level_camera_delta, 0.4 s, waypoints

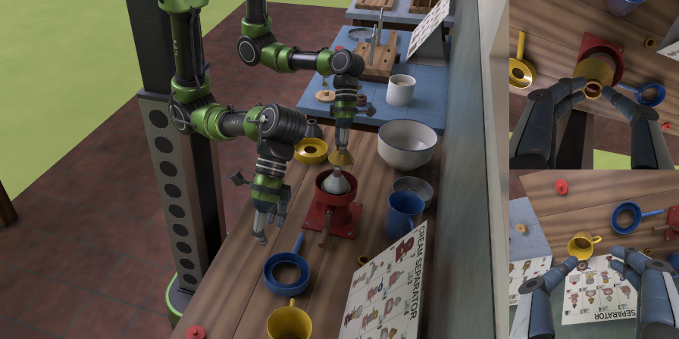R 8 692 670, 1 100 0, 43 0 91, 45, tips 0 -32 145, 12 31 146, -12 30 147. L 230 763 1072, 1 100 1, -12 1 -99, 21, tips 0 19 145, 12 -19 146, -12 -19 146. Base. Camera 1041, -2 62 79, 100 3 0

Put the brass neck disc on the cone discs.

R500500500t500500500i500500500m500500500 L493527483499502501485t500488496i500509497m500510496 B500500500
